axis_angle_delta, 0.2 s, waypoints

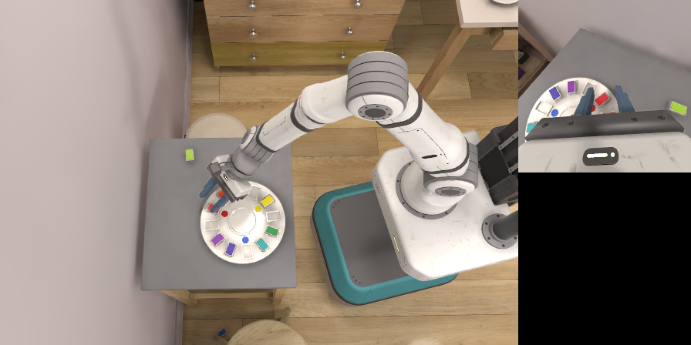R 616 -99 872, 64 25 -72, 37 -93 0, 39. Base. Camera 570 260 2072, -7 -32 -95, -97 24 0

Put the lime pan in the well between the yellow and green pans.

position: 1.2 -6.1 0.0; rotation: 0.00 0.00 -1.00 10.0
